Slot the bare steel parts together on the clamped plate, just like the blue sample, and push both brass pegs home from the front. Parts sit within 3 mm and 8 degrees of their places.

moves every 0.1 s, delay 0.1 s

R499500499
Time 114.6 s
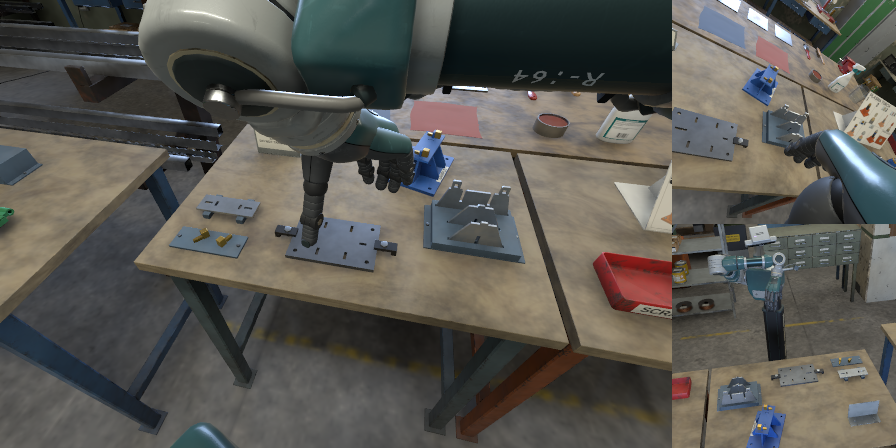C545 R502559313500600499560500580096t515488623i521606624m504606625r487607622l472604602e567509269 E537546

B501503504
B505512516
B509525532
B513536547
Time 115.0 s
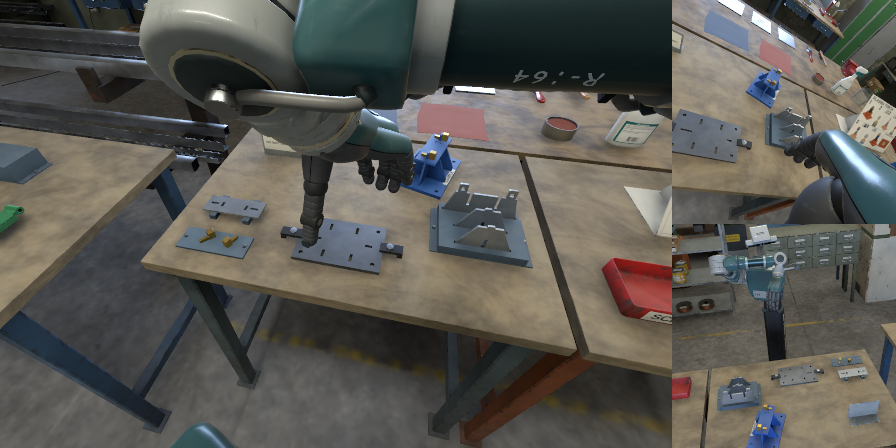C545 R502559314500600500560500580096t515488623i521606624m504606625r487607622l472604602e566509271 E537546

B516545559
B518551567
B519554570
B518554569
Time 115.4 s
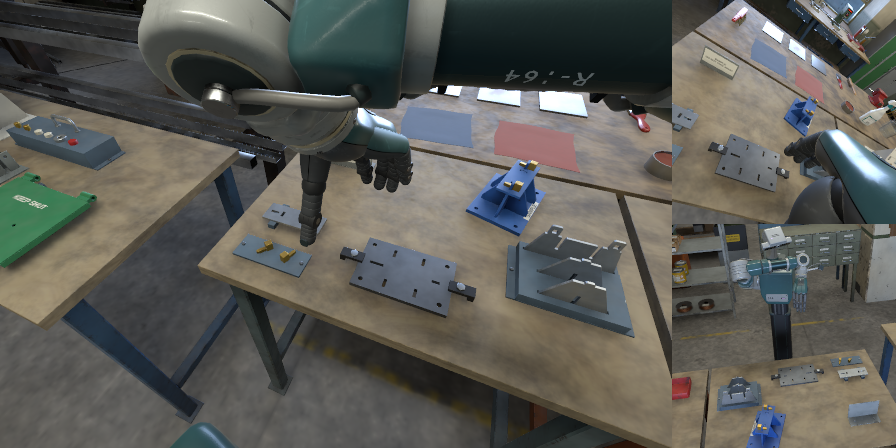C545 R502559313500600499560501580096t515488623i521606624m504606625r487607622l472604602e566509269 E537546

B517551565
B515544558
B512535547
B508524532
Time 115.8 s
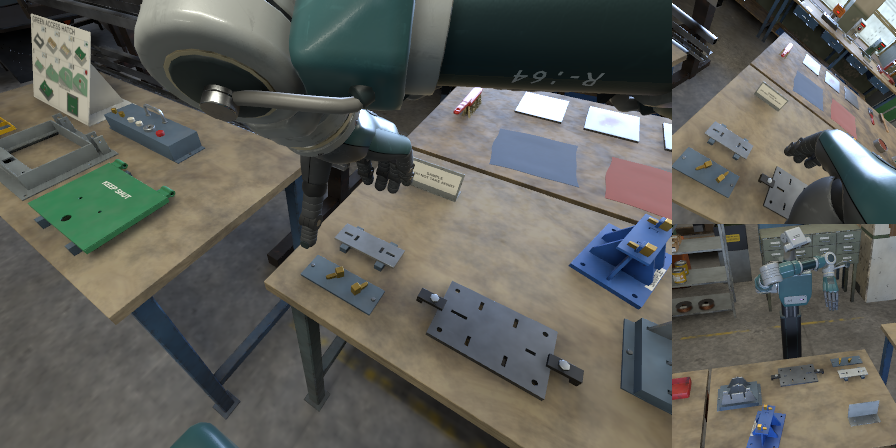C545 R502559312500600499560501580096t515488623i521606624m504606625r487607622l472604602e569509265 E537546

B504512516
hold
hold
hold
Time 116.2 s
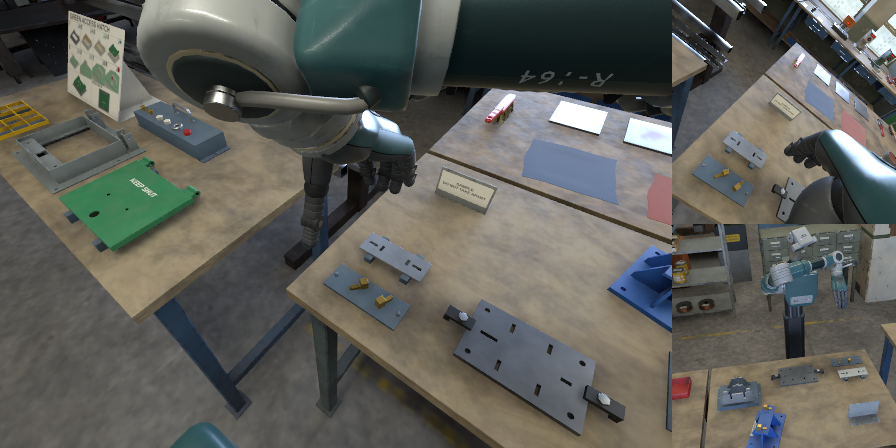C545 R503559313500600499560500580096t515488623i521606624m504606625r487607622l472604602e567509268 E537546

hold
hold
hold
hold
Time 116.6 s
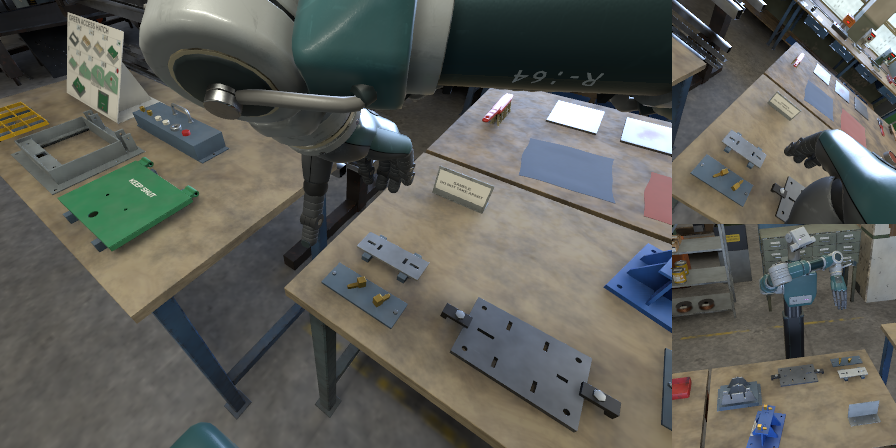C545 R502559313500600499560501580096t515488623i521606624m504606625r487607622l472604602e567509268 E537546

hold
E497501
E480504
E450509
E415515
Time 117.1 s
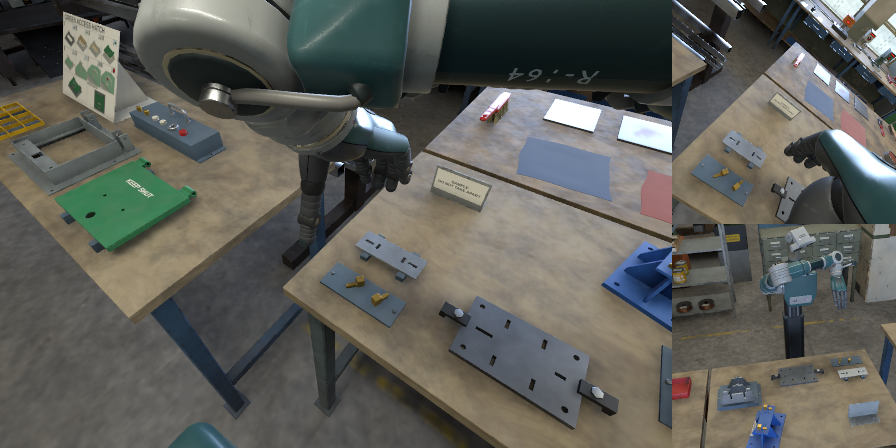C546 R499559313500600499556501583096t515488623i521606624m504606625r487607622l472604602e565509272 E535546

E388520
E374522
E378521
E398518
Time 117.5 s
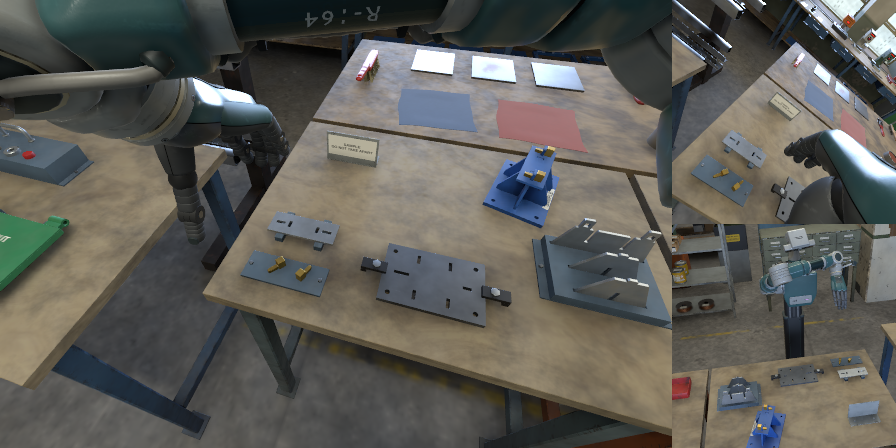C550 R461557304500600499513501599096t515488623i521606624m504606625r487607622l472604602e539507297 E508551

E432512
hold
hold
hold
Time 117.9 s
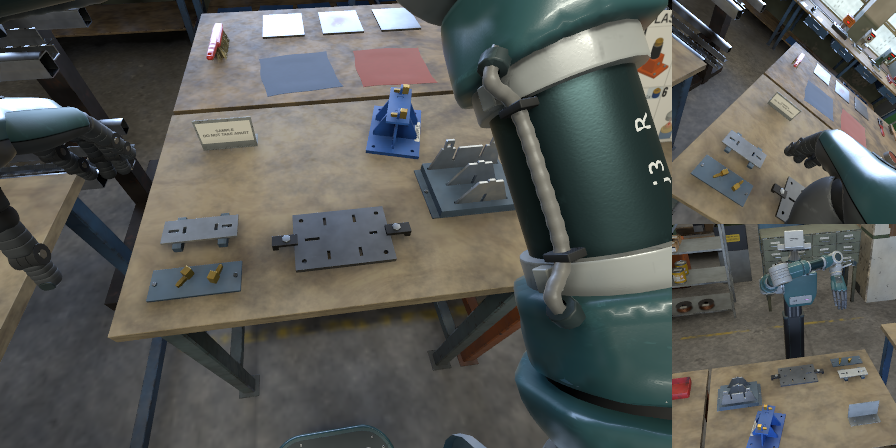C553 R441556290501600500484501599096t515488623i521606624m504606625r487607622l472604602e517506306 E491554

hold
hold
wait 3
Ri501500500r500487501l500497502
Ri502500500m501500500r500460494l502476507
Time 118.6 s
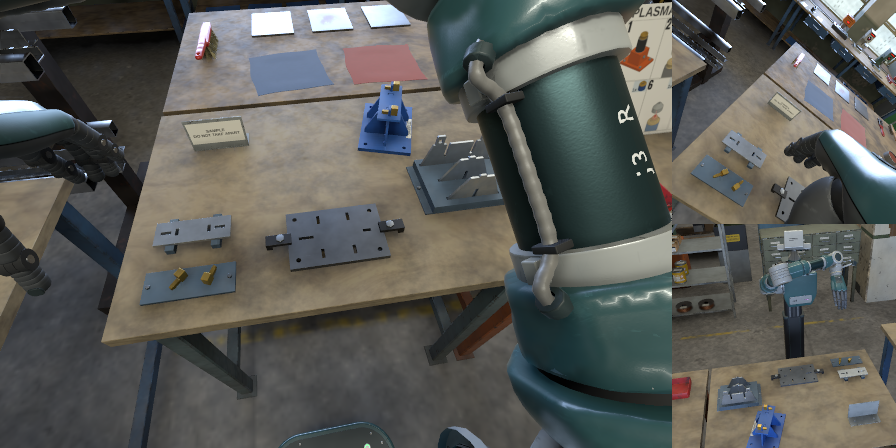C554 R440556290501600500483501598096t515488623i521606624m504606625r488603622l472604603e517506306 E490554

Ri502500500m502500500r502440468l506444494
Rm502500500r503451451l507440465
Rr502478455l504465454
Rr501496477l501493468
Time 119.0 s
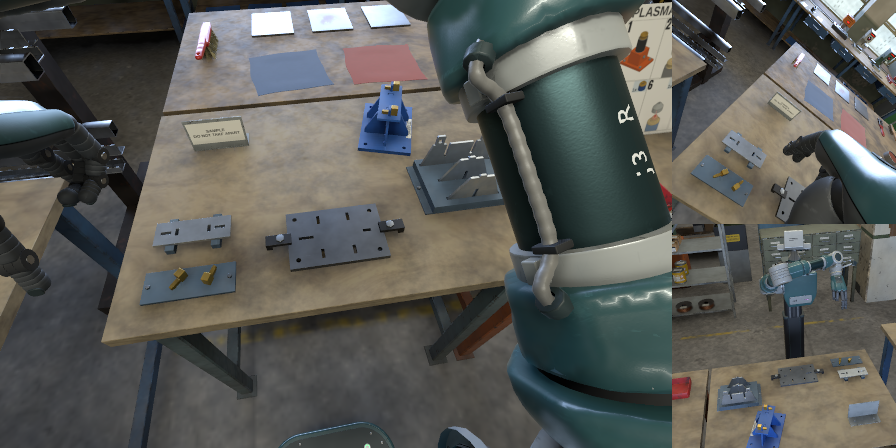C554 R440556290501600500483501599096t515488623i523606624m506606625r490540575l479537574e517506306 E490554

hold
Rr500500498l501499497
R500500499r500500498l501500498
R501501500498501500500
R502503501495502501500l500501498e506503504
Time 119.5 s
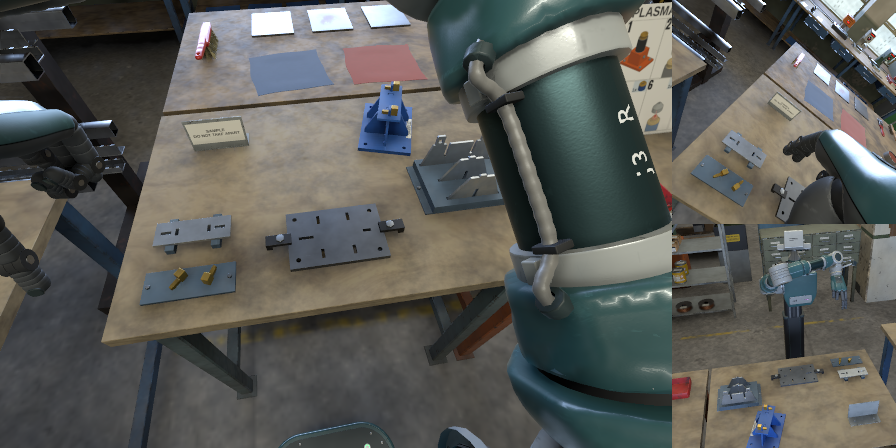C554 R440556290501600499483501599096t515488623i523606624m506606625r490540566l479538561e517507307 E490554

R504505501491503501500
R506507502488504502500e513506508
R506508503485505503500e517506509
R508508503481507503500e520509510
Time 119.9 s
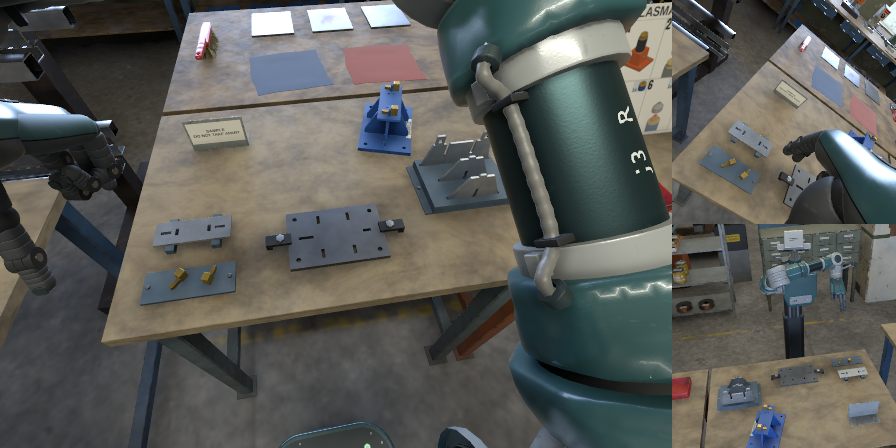C554 R442559290497598481489518598096t515488623i523606624m506606625r490540566l479539560e522509310 E490554

R508508503478509504500e523512512
R508507503475511506500e527515513
R508505503472513507500e531517513
R507503505469515509500e534519512
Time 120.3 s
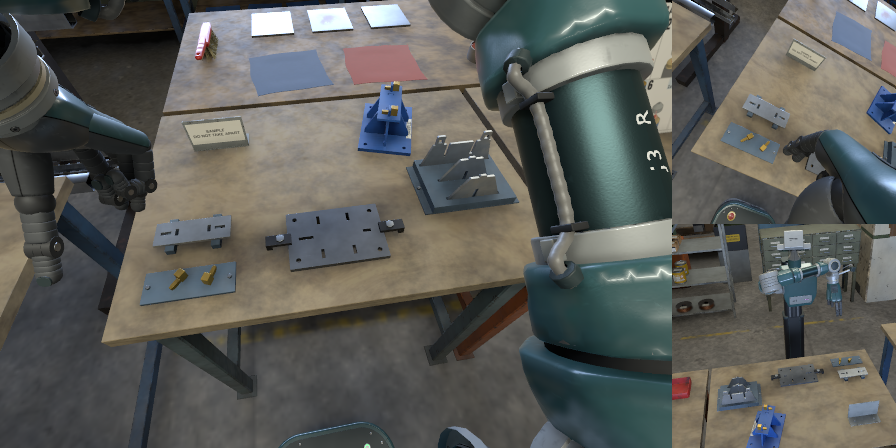C554 R445562291486587452500548588096t515488623i523606624m506606625r490540566l479539560e534515315 E490554

R506499508467517510500e537522511
R505495512465520512500e539525509
R505490518463523513500e542527507
R506486527461526514500e544529504
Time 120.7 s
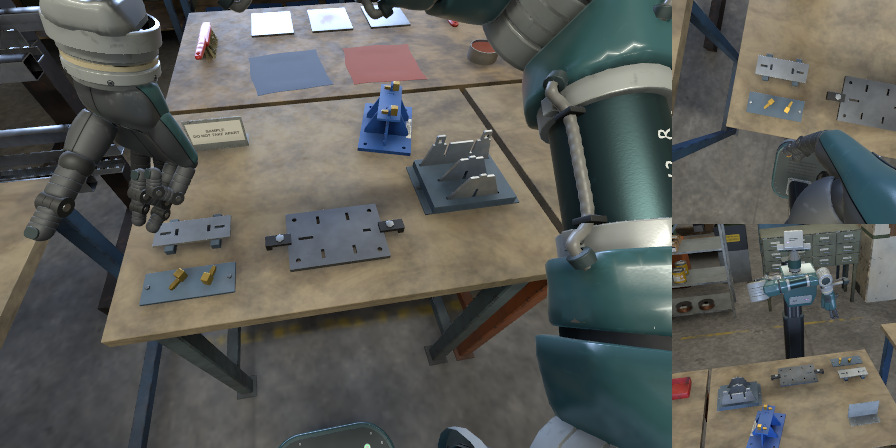C554 R446559294456549425509585551096t515488623i523606624m506606625r490540566l479539560e551525319 E490554

R508484539460530515500e546530500
R512484552459533516500e546531496
R519486565458536516500e548532491
R529492578457539516500e547532487
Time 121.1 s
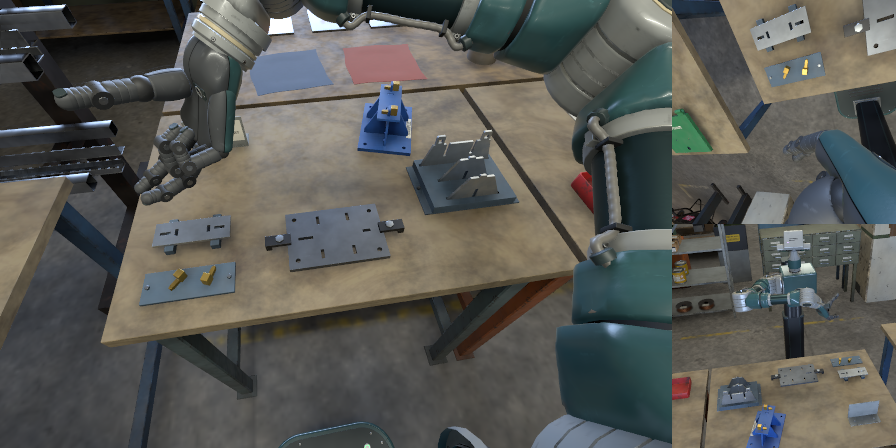C554 R449550314418492443497599490096t515488623i523606624m506606625r490540566l479539560e571538317 E490554

R543501590457542516500e549532481
R560514598457544515500e548531476
R577527600457546515500e545528471
R591535598457549515500e542524469
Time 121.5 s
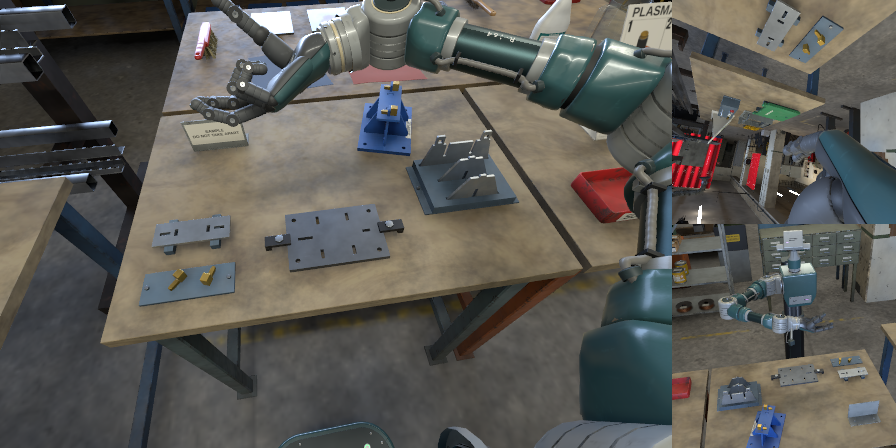C554 R470552358412458520454571447096t515488623i523606624m506606625r490540566l479539560e591550307 E490554

R598536592456550516500e534518471
R592529579457547518500
R578519563460542520500
R566512549463537522500
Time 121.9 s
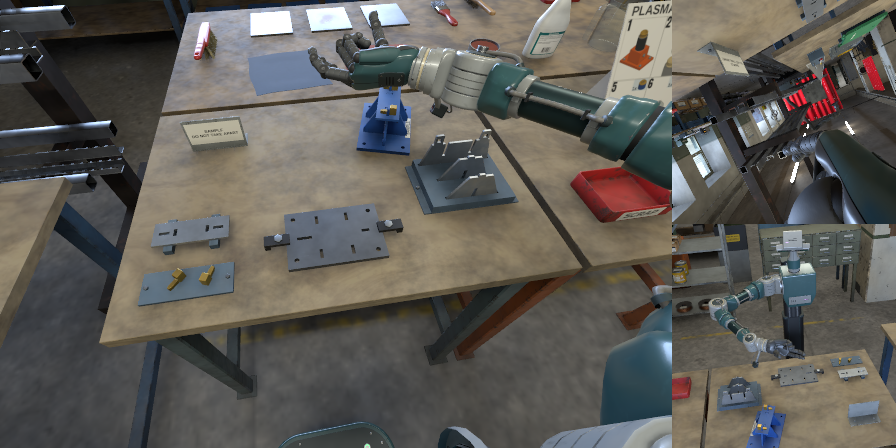C554 R512567399463481591408523467096t515488623i523606624m506606625r490540566l479539560e601556297 E490554

R559511536465534524500
R555514525467532525500
R551518515468530525500
R546521506469529525500
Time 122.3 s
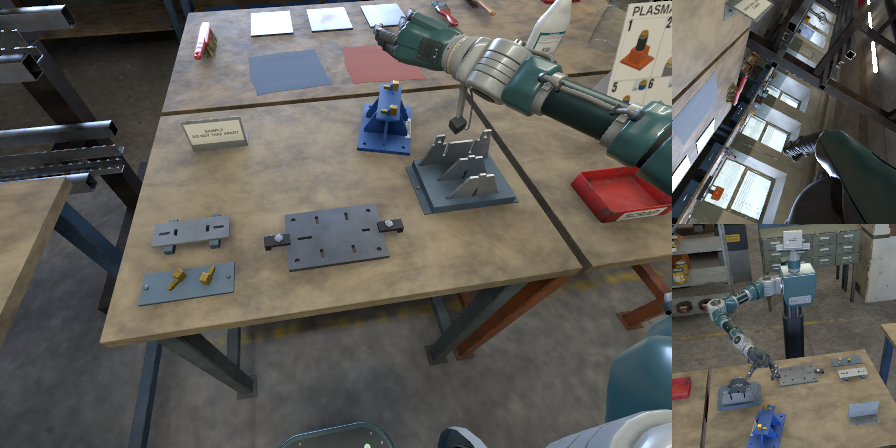C554 R544578415515535592405480523096t515488623i523606624m506606625r490540566l479539560e603559295 E490554

R540522498471527524500
R534523492472525523500
R528521487474523522500
R523519483476521521500e501506498
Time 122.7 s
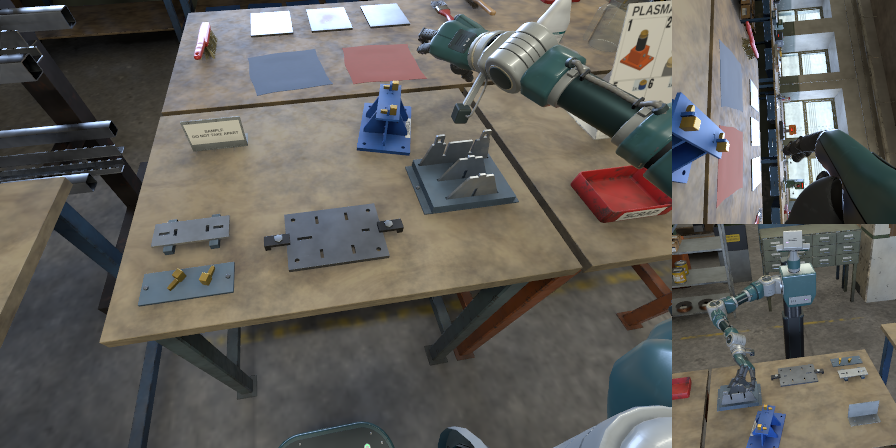C554 R561590411525577559432471567096t515488623i523606624m506606625r490540566l479539560e604560294 E490554

R518518480478520519500
R514516479479518517500
R511512480481516514500
R509509481483514512500e500504499
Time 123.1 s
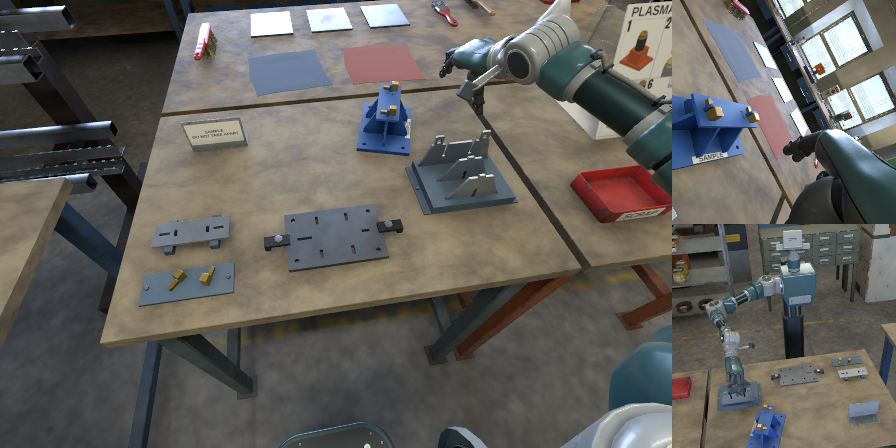C554 R567598403516594529457480588096t515488623i523606624m506606625r490540566l479539560e605561292 E490554

R508507482486512511500
R506506484488511509500
R505503487490509507500
R503502490492506506500
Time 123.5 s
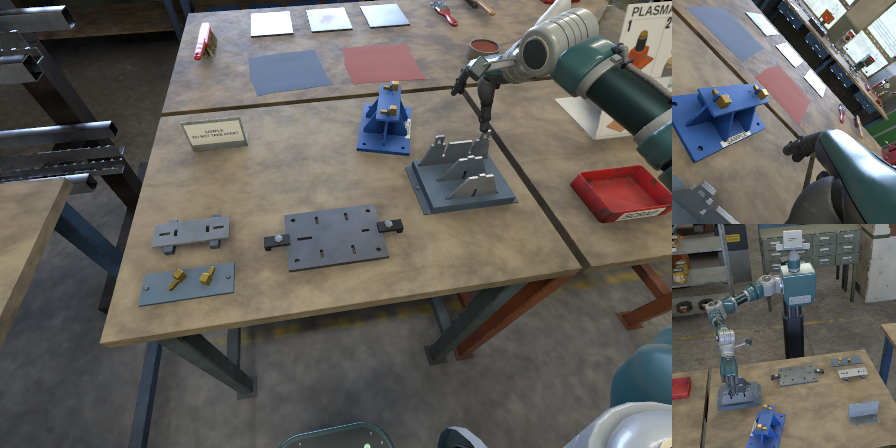C554 R570602395505600507477494597096t515488623i523606624m506606625r490540566l479539560e606562291 E490554

R502501492495504504500
R500500495497503501500
R499499497499501500500
hold
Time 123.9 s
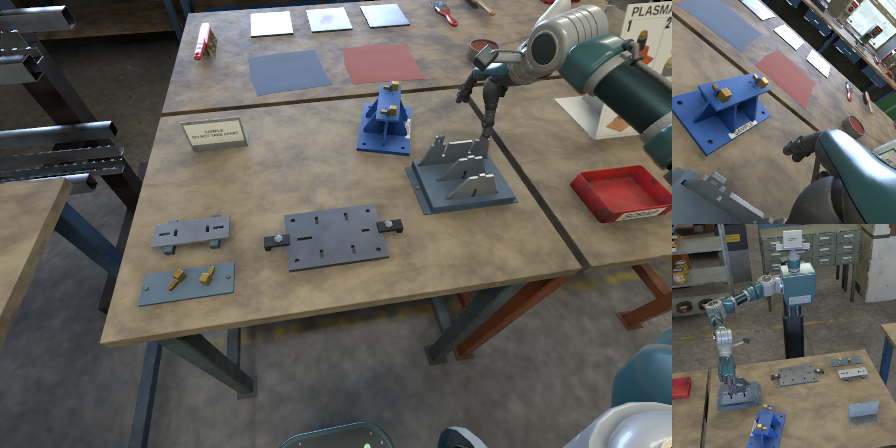C554 R571602392500600500483500598096t515488623i523606624m506606625r490540566l479539560e606562291 E490554

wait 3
R498499498
hold
hold
R499499498i500498501
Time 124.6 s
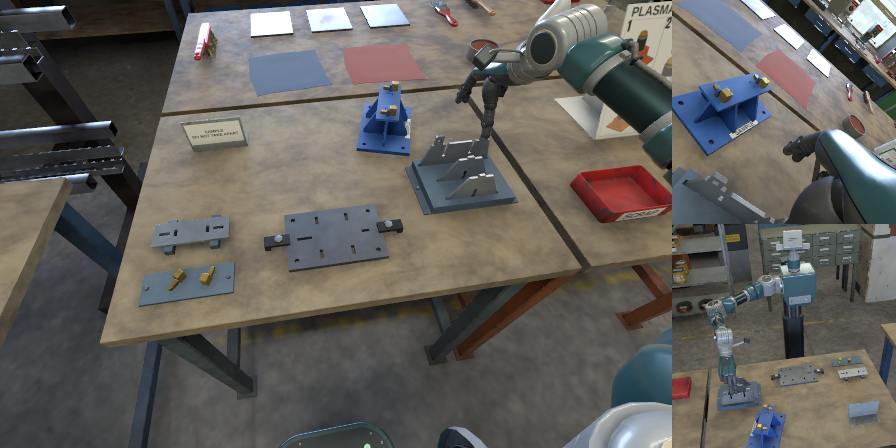C554 R571602392500600500482500598096t515488623i523606624m506606625r490540566l479539560e606562291 E490554

R499502498t500506501i500491501m500494500
R499506498t500511501i500486501m500488500
R498512499t500512501i501488500m500488500
R498516499t500512500i501490500m500488500
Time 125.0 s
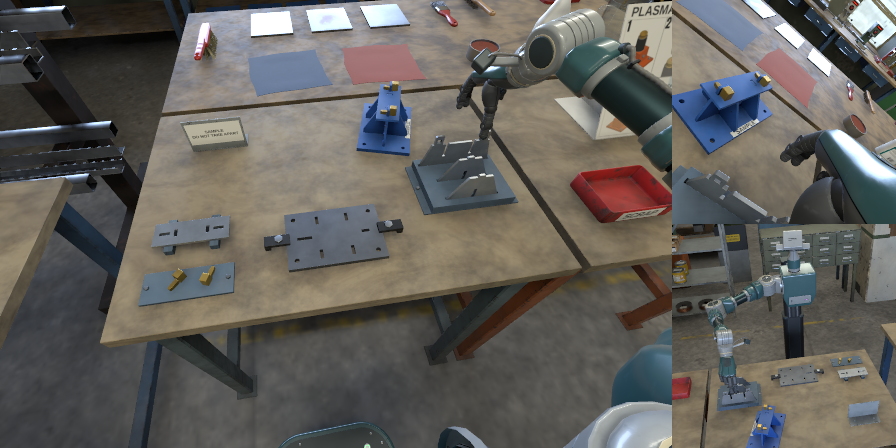C554 R571605392500600500482500598080t515498624i523592626m506595625r490540566l479539560e606563291 E490554

R498519499500501500500t500512500i500489500m500488500
R498519498t500513500i500489500m500488500
R498518498t500512500i500489500m500488500
R498517498t500511500i500490500m500488500
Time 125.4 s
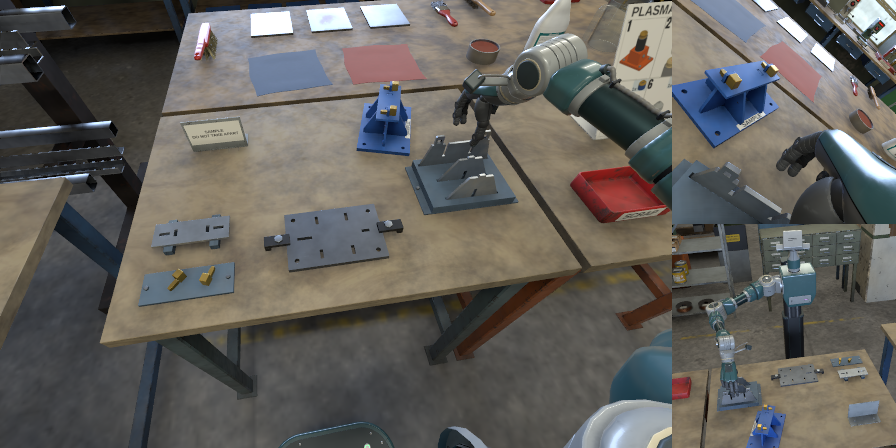C554 R570614392500600500483500599051t515514624i524578626m506580625r490540566l479539560e606565290 E490554

R499517498t500509500i500494500m500495500
R499516498t500502500i500496500m500495500
R499516497t500503500
R500514497t500503499i500497499m500497499
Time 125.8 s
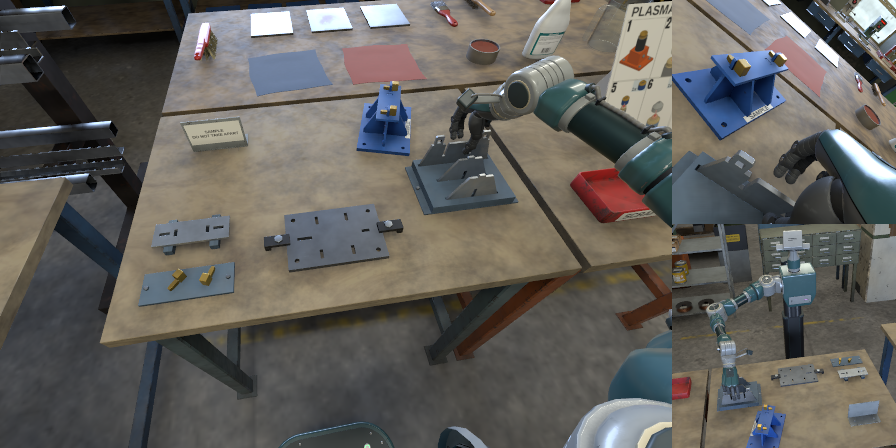C554 R570621391500600500483500599036t515520624i524571626m506572625r490540566l479539560e606568290 E490554

R500511497t501513497i499493498m500494498r500501498l500500498
R499507498t500501500i500499500m500499500r500501500l501500500
Ri500503501m500501501r500500501l500500501
Rl500500502
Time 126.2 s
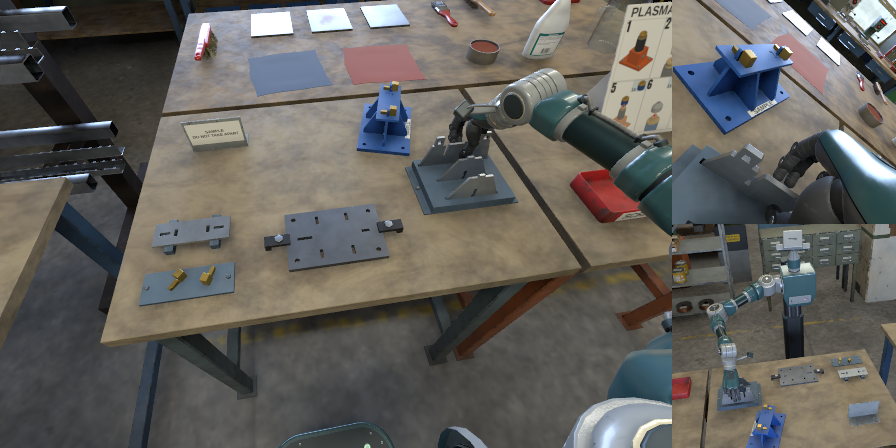C554 R570624391500600500483500599029t515525624i524569625m506570625r490540566l479539559e606569290 E490554

hold
hold
Rt500505500i500494500m500495500
hold
Ri500494500m500495500
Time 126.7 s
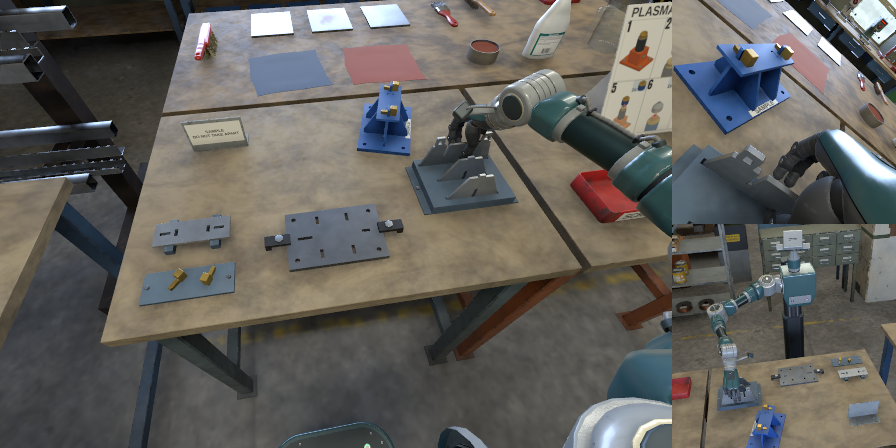C554 R570624391500600500483500599025t515527624i524566626m506567625r490540566l479539559e606569290 E490554

Rt500504500i500494500m500495500
Ri500494500m500495500
Rt500504500i500494500m500495500
Rt500504500i500494500m500495500
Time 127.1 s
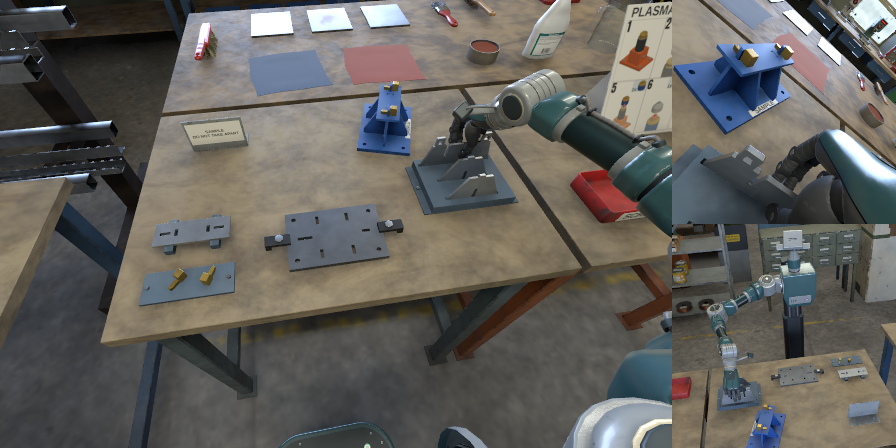C554 R570624391501600500483500599014t515531624i524559626m506561625r490540566l479539559e606569290 E490554

Rt500504500i500494500m500495500
Rt500504500i500493500m500495500
Rt500504500m500495500
Rt500504500i500498499m500495500
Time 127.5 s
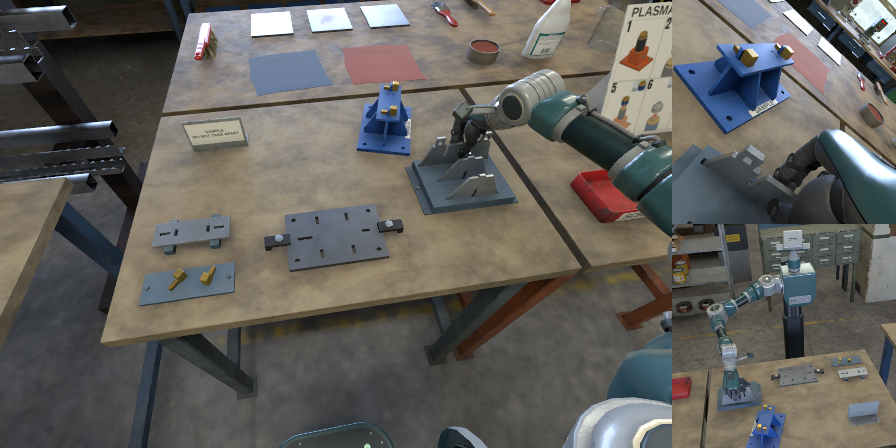C554 R570624391500600500483500599004t515535624i524554627m506555626r490540566l479539559e606569290 E490554

Rt500507498i498492497m500497498
Rt502523490i496485494m499490494r500500498l500500498
Rt505537480i494480490m499484489r500500497
Rt506541476i493479489m499484489r500500497l501500497
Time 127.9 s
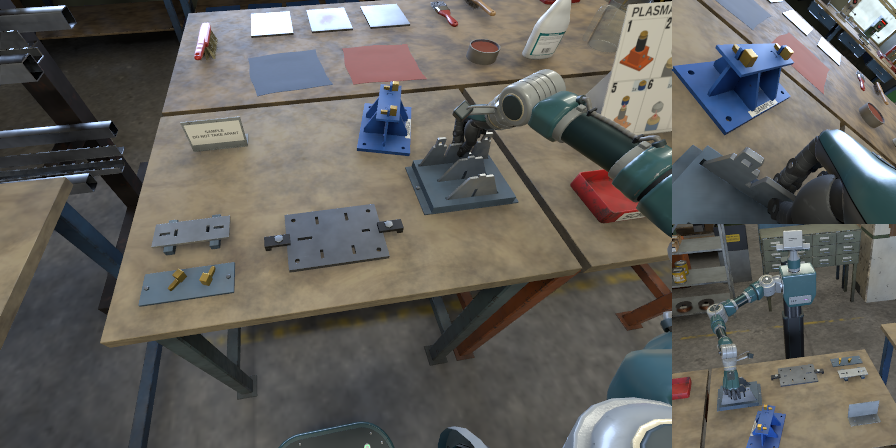C554 R570624391500600500483500599000t515536624i524551626m505551624r490540564l479539558e606569290 E490554

Rm499485490r500500497l501501497
Rt505539477r500500497
Ri492477489r500500497l500500498
Rt505538478r500500497l500500498
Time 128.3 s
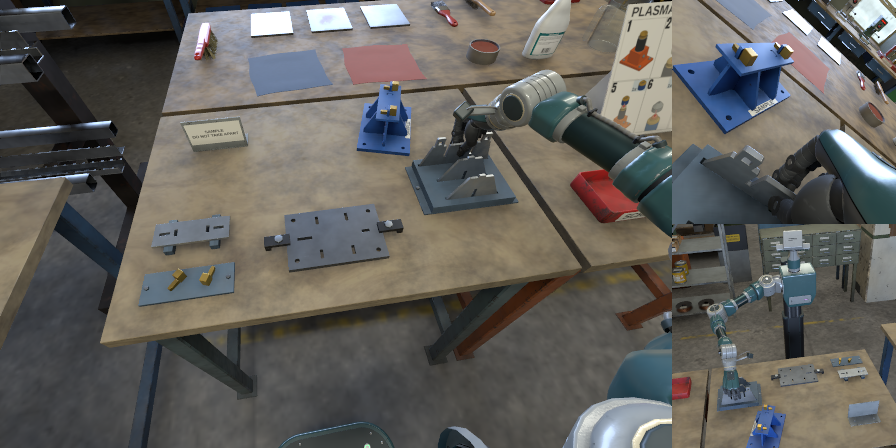C554 R570625391500600500483500599000t516538624i525552626m507552624r490540561l479540555e606569290 E490554

Ri492477488l501496499
R500501498l501497500
Rl501499501
hold
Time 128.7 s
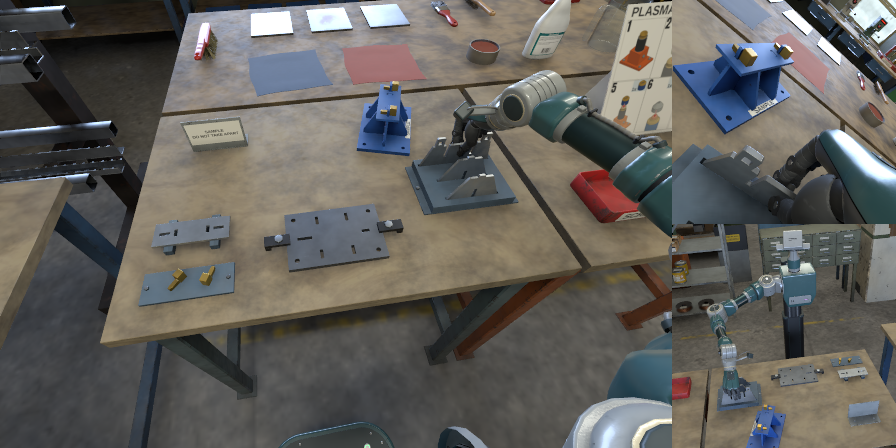C554 R570625391500600500483500599000t516538624i525552626m507552624r491540559l479538554e606569290 E490554

Rl500501501
Rl499501502
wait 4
R500498498
R500494498
R500486498
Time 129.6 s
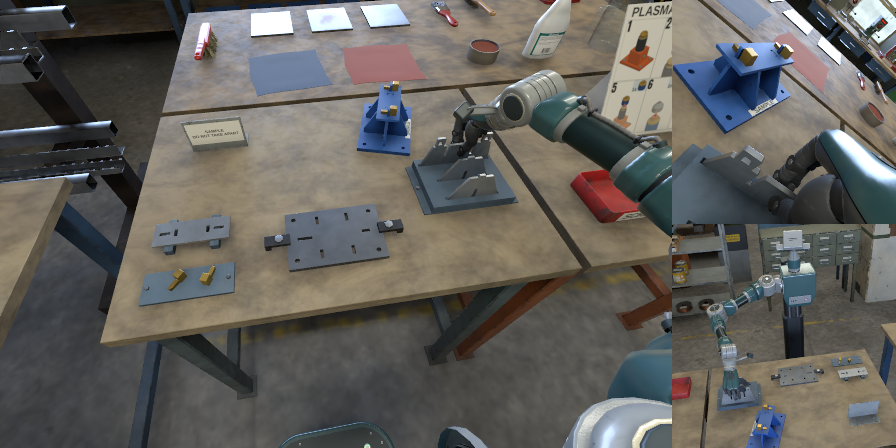C554 R570624391500600500483500599000t516538624i525552626m507552624r491540559l479539555e606569289 E490554

R499475498l501499499
R498464497
R498458498
R498460499
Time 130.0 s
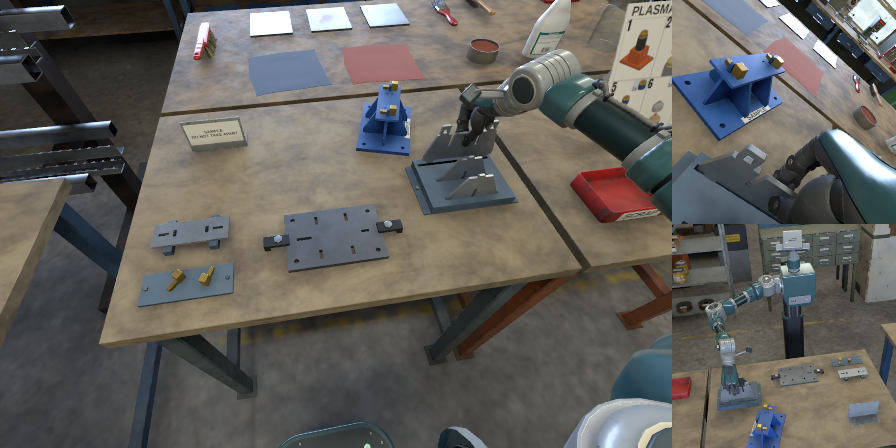C554 R570612390500600500483500599000t516538624i525552626m507552624r491540559l479538555e607565289 E490554

R498465500
R498475499
R499483499
R499490498
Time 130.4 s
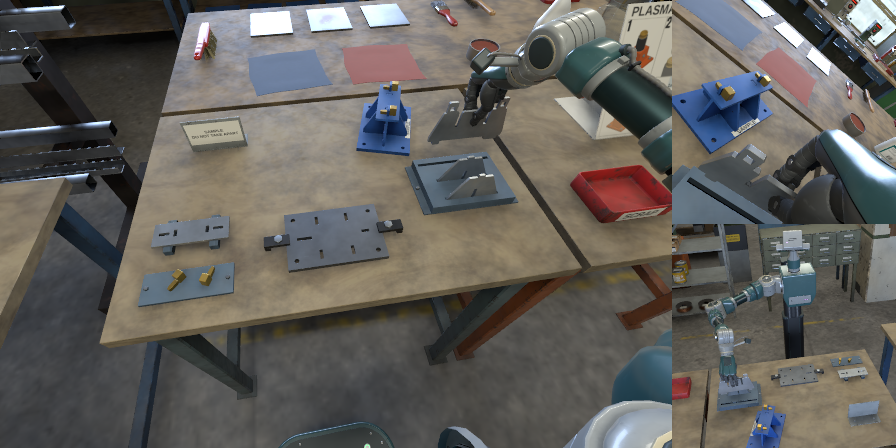C554 R570602390500600500483500599000t516538624i525552626m507552624r491540559l479538555e607563290 E490554

hold
hold
hold
R495497495500496500500
R491496490500490500500
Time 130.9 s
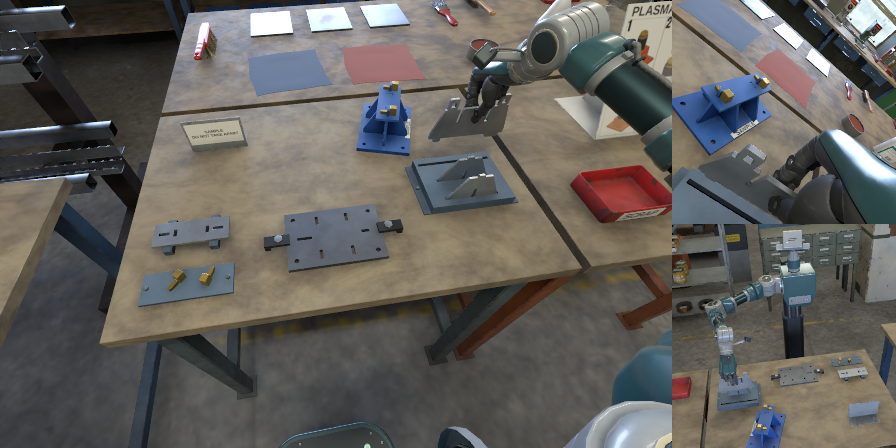C554 R570601390500600500482500598000t516538624i525552626m507552624r491540559l479538555e607563290 E490554

R485494483501481500500
R479494477501472500500
R474493472500467499500
R471493470500464499500
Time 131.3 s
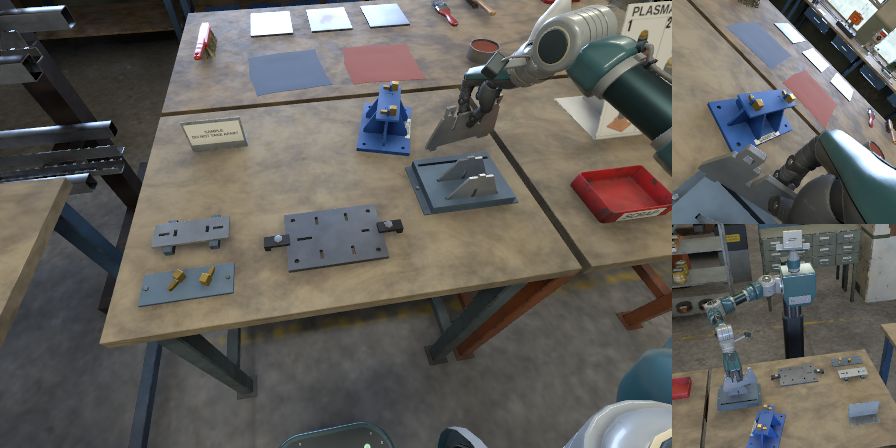C554 R563600383500600500451500587000t516538624i525552626m507552624r491540559l479538555e609563287 E490554

R470493469500462500500e499499502
R470493469500462500500
R471493469500462500500
R470493469500462500500
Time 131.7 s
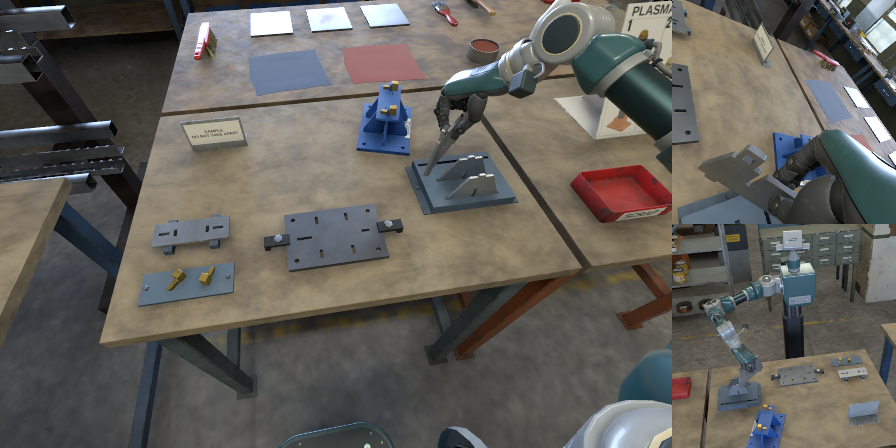C554 R551597370500600500412500548000t516538624i525552626m507552624r491540559l479538555e608563288 E490554

R470494470499462500500
R469495470499462500500
R468499473500462500500
R467503476500462500500e478505523
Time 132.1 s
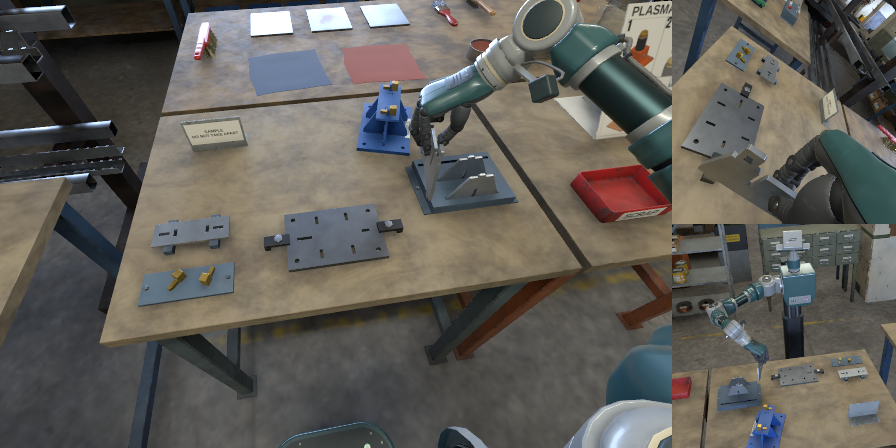C554 R537596356499600501401500486000t516538624i525552626m507552624r491540559l479538555e602566295 E490554

R466508479499462500500e473505526
R465510482500462500500e469507527
R465513484500462500500e465508527
R465513484500463499500
